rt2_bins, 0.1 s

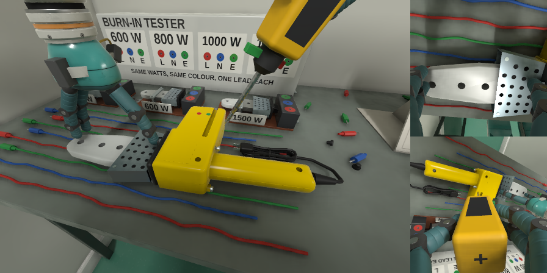R 395 -32 257, -5 41 -91, -37 84 40, 35, tips 0 -25 144, 12 27 146, -12 27 146. L 373 234 63, -1 0 -100, 5 -100 0, 126, tips 0 75 146, 12 -74 147, -12 -74 146. Base. Head 14 40. Camera 191 20 243, 75 18 -64, 23 -97 0

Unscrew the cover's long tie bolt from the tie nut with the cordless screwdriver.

0 127 133 127 122 123 140 215 128 128 128 128 128 128 128 128 128 128 128 128 128 128 128 0 128 128 128 128 128 128 128 128 128 128 128 128 128 128
